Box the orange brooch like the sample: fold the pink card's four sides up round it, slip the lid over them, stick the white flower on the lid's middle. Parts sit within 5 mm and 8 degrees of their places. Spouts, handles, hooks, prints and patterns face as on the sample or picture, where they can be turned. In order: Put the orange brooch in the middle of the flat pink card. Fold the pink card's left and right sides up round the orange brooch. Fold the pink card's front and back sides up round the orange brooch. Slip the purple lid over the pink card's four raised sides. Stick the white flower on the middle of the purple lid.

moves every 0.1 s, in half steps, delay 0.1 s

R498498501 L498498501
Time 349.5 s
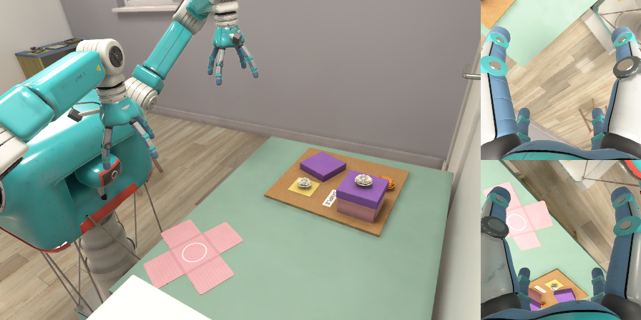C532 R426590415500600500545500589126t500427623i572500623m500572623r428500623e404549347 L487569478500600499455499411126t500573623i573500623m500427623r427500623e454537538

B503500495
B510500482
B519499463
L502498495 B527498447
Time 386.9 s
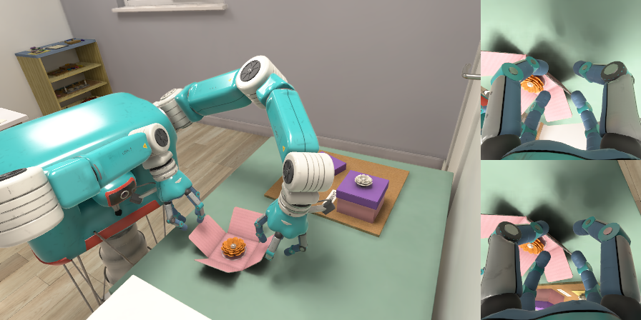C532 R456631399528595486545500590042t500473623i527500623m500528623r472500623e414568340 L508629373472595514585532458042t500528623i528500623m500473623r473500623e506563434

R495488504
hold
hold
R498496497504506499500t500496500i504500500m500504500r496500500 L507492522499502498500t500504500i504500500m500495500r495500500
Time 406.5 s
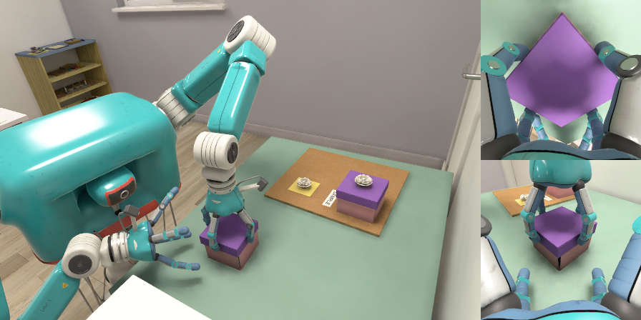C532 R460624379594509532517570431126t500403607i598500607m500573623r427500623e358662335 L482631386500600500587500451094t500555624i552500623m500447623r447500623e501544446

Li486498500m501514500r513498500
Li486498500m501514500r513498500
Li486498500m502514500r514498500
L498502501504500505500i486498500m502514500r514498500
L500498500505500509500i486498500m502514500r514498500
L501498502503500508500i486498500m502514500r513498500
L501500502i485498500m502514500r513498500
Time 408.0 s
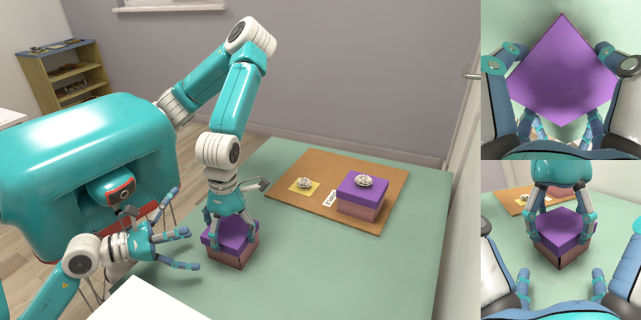C532 R460624379594509532517570431126t500403607i598500607m500573623r427500623e358662335 L482631386499600500587501451094t500555624i552500623m500447623r446500623e502544446

Lt500497500i489498500m501511500r510498500
Lt500499500i496499500m500504500r503499500
Lt500501500i501500500m500499500r499500500
Lt500502500i502500500m500498500r498500500
Lt500504499i503500500m500497500r497500500
Lt500505499i504500500m500496500r496500500
Lt500506499i508500500m500493500r493500500
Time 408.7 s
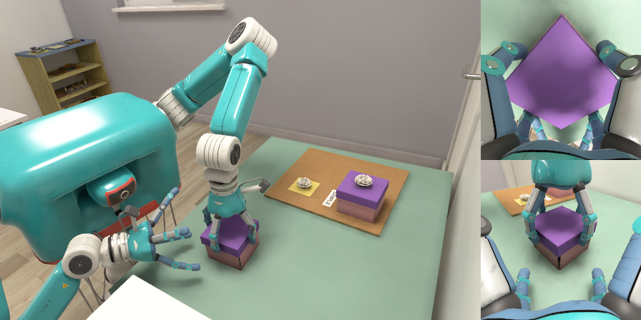C532 R461624379594509532517570431126t500403607i598500607m500573623r427500623e358662335 L482632386499600500587501451099t500557624i554500623m500444623r444500623e502545446

Lr495500500
hold
hold
Lr499500500
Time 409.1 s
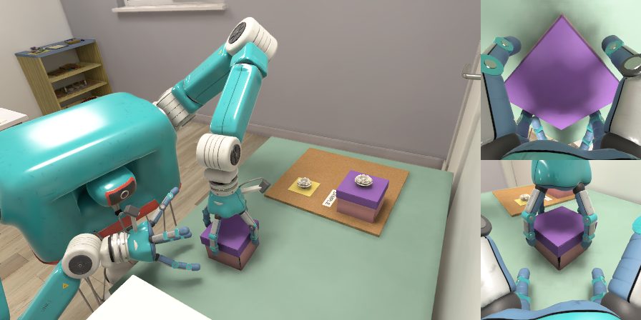C532 R461624379594509532517570431126t500403607i598500607m500573623r427500623e358662335 L482632386499600500587501451112t500563623i562500623m500438623r438500623e502545446

Li501500500
L498496501
R489496499 L498484501500500497500
R475496494e478506504 L498470501
R464496490e465512510 L498456501
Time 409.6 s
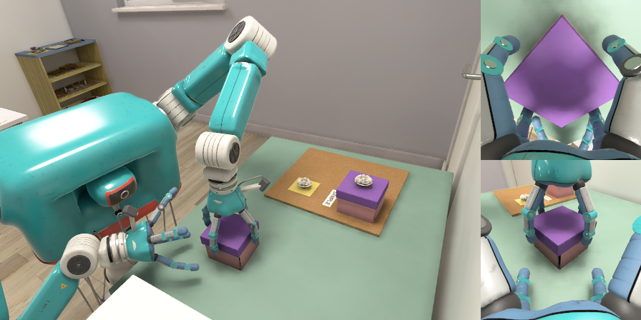C532 R459624379594509532517570431126t500403607i598500607m500573623r427500623e358662335 L482630386500600500587500451112t500563623i563500623m500438623r437500623e502544446

R460494488e460506504 L500450500
R464494490e465500494 L500452500
R475496494 L500462500
R488496497 L498478501
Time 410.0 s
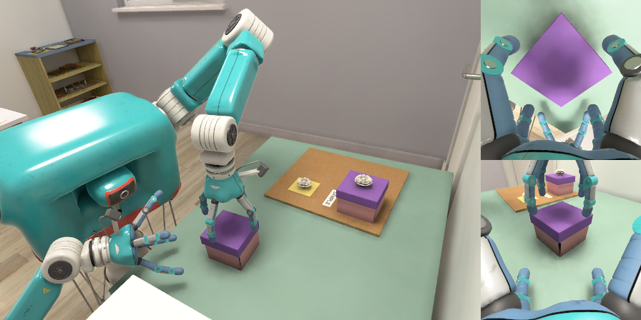C532 R451624376594509532517570431126t500403607i598500607m500573623r427500623e350663335 L482621386500600500587500451112t500563623i563500623m500438623r437500623e500541449

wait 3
R498498501
hold
hold
R498498501
hold
hold
L514500517t500495500i495500500m500504500r504500500
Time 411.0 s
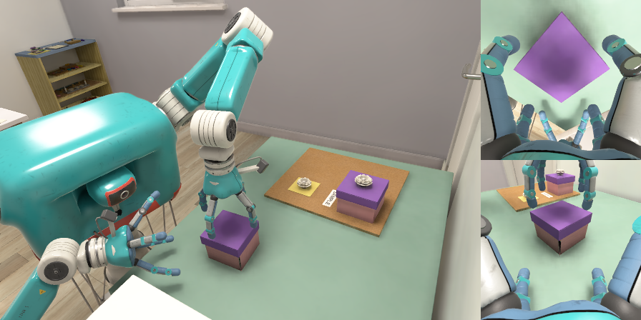C532 R450624376594509532517570431126t500403607i598500607m500573623r427500623e348663335 L482619386500600500587500451112t500563623i563500623m500438623r437500623e500540450

L530502535500498500500t500487500i488500500m500512500r512500500
L545504554i487500500
L557506567t500491500i488500500m500511500r511500500e525508571
L564510575t500496500i488500500m500511500r512500500e524512580
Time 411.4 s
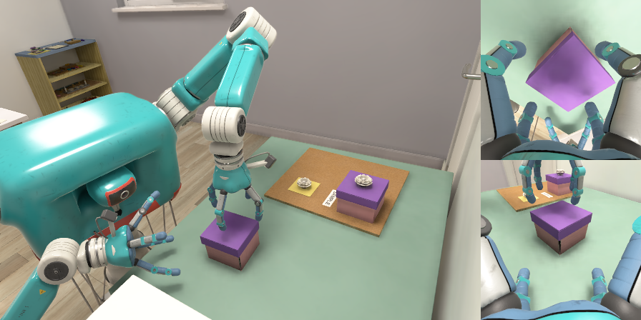C532 R450624376594509532517570431126t500403607i598500607m500573623r427500623e348663335 L488620393500600500588500452093t500553623i554500623m500446623r446500623e503541458

R498498501 L565510576500498500500t500497500i488500500m500512500r512500500e523518584
L565512576t500495500i488500500m500512500r512500500e520524584
L566514575t500493500i495500500m500510500r506500500e516526582
L564516575t500492500i495500500m500505500r505500500e516538582
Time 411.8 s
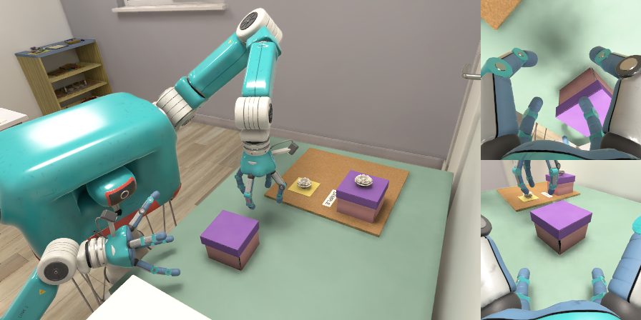C532 R450624376594509532517570431126t500403607i598500607m500573623r427500623e348663335 L503623409500600500588500453076t500548623i540500623m500459623r459500623e508545476

L564518575t500489500i497500500m500504500r504500500e516548582
L566520575500498500500t500497500i493500499m500506499r507500499e506544576
L565518573t500498500i498500500m500502500r503500500e501544573
L561518572t500498500i498500500m500503500r503500500e499548567
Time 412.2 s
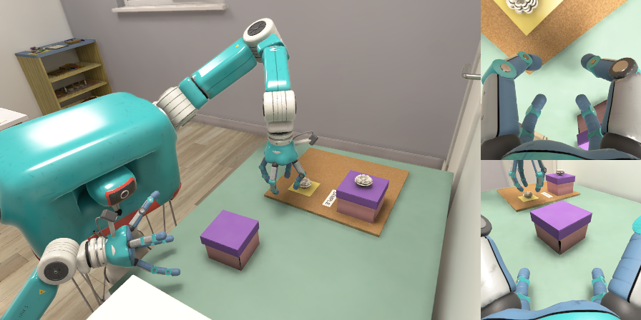C532 R450624376594509532517570431126t500403607i598500607m500573623r427500623e348663335 L517628425500600500589500454059t500538623i535500623m500465623r464500623e511554494

L559518568t500493499i494500499m500507499r507500499e493536556
L546512553t500499500i499500500m500501500r501500500
L530506535t500499500i502500500m500497500r498500500
L515504519502498499500
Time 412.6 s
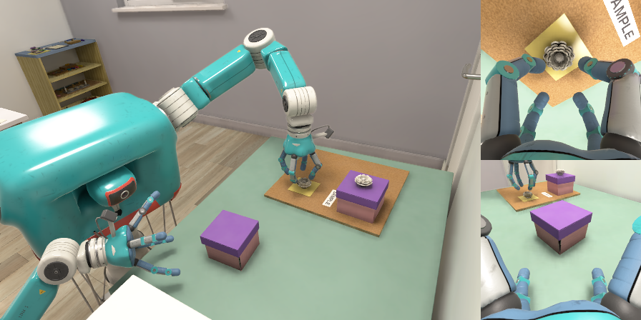C532 R450624376594509532517570431126t500403607i598500607m500573623r427500623e348663335 L530632440500600500589500454052t500535623i531500622m500470623r469500623e509562507

L505500506
hold
hold
L503514495
